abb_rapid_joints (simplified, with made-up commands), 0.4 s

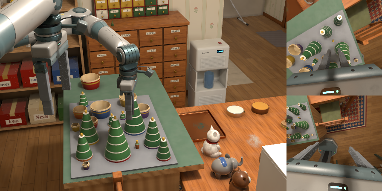R joints 118 31 -87 106 -62 99 -102, 511 -111 479, 0 0 -100, 0 -100 0, 128. L joints 91 50 -100 98 90 -81 48, 617 323 174, -1 0 -100, 0 -100 0, 30. Torso joints 832. Base. Camera 874 -953 947, -14 87 -47, 99 14 -3
T_ROB_R: MoveAbsJ [118.2,30.5,-87.3,105.8,-61.8,99.2,-101.8], v10, fine, tool0;
T_ROB_R: g_MoveTo 128.0;
T_ROB_L: MoveAbsJ [91.4,50.2,-100.1,98.5,89.9,-81.2,48.2], v10, fine, tool0;
T_ROB_L: g_MoveTo 29.9;
Set_torso [831.8];
Set_base [0.0,0.0,0.0];

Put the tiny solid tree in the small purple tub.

T_ROB_R: MoveAbsJ [118.1,30.6,-87.4,106.1,-61.9,99.0,-101.7], v10, fine, tool0;
T_ROB_L: MoveAbsJ [82.4,46.4,-102.6,89.6,84.4,-71.8,44.7], v300, fine, tool0;
Set_torso [834.0];
Set_base [0.0,-0.1,0.0];
